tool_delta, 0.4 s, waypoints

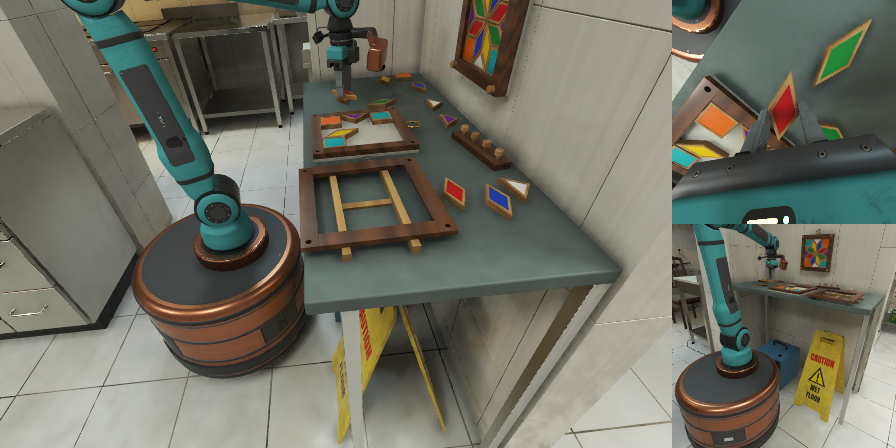R 4 306 1008, 0 100 1, 41 -1 91, 39. Camera 1232, -4 63 78, 100 6 0

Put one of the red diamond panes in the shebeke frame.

R444400501501499525490
